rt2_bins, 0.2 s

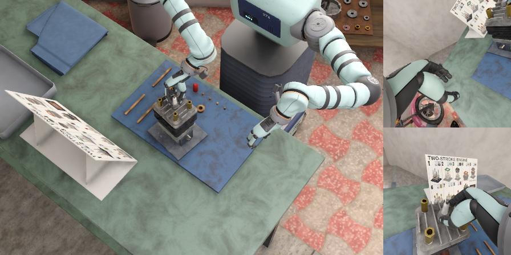R 605 -7 236, 40 34 -85, 64 -77 -1, 6, tips 8 27 103, 14 53 106, 5 38 53. L 576 306 287, -1 0 -100, -95 31 1, 33, tips 13 -17 104, 20 -63 105, 6 -63 105. Base. Camera 1276 624 1719, -37 -31 -87, -62 79 -2

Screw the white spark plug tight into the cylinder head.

0 128 128 128 128 128 128 255 117 105 139 123 154 142 128 128 128 128 128 128 128 128 128 148 128 128 128 128 128 128 128 128 128 128 128 128
